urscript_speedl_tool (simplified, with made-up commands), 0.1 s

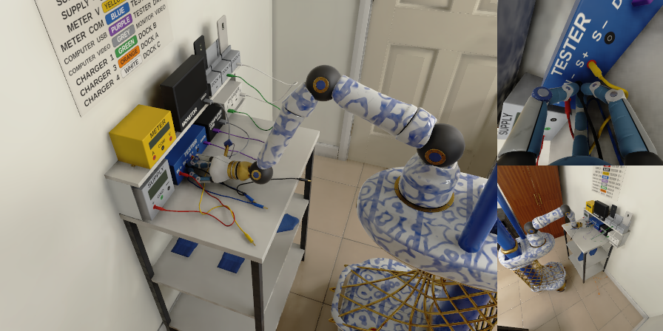R -226 892 986, -90 21 37, 20 98 -6, 4, tips 0 -10 145, 7 5 145, -8 7 146. Base. Camera 1749, -3 67 74, 100 4 0

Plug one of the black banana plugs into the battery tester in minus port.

speedl(in_tool([-0.004, 0.004, -0.011, 0.00, 0.00, 0.00]), a=5)
rq_move(218)
set_thumb([0.000, -0.061, 0.021])
set_index([0.074, 0.039, 0.034])
set_middle([-0.073, 0.039, 0.034])
set_base([0.000, 0.000, 0.00])
